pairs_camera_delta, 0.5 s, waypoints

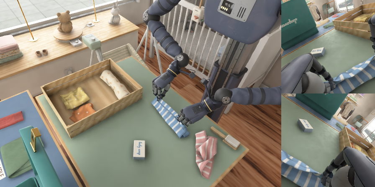R 96 25 1006, -15 81 57, -81 22 -54, 0, tips 15 34 124, 17 48 124, 6 45 63, -10 43 56, -22 42 51. L 184 121 921, -34 53 78, 86 -17 49, 0, tips 16 -36 125, 17 -50 125, 6 -45 65, -10 -42 58, -22 -41 53. Base. Camera 1604, 3 -69 -72

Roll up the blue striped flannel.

R: position x=+22 y=+0 z=+20 rotation rx=-0.8 ry=-1.1 rz=+1.0 thumb thumb_x=+1 thumb_y=+16 thumb_z=-5 index index_x=+3 index_y=-15 index_z=-7 middle middle_x=+0 middle_y=+0 middle_z=+0 ring ring_x=+0 ring_y=+0 ring_z=+0 little little_x=+1 little_y=-1 little_z=+0 | L: position x=+24 y=-1 z=+21 rotation rx=-0.9 ry=-1.0 rz=+0.9 thumb thumb_x=+0 thumb_y=-10 thumb_z=-3 index index_x=+1 index_y=+8 index_z=-3 middle middle_x=+0 middle_y=+0 middle_z=-1 ring ring_x=+0 ring_y=+0 ring_z=+0 little little_x=+0 little_y=+0 little_z=+0 | base forward=+0 left=+0 turn_left=+0.0
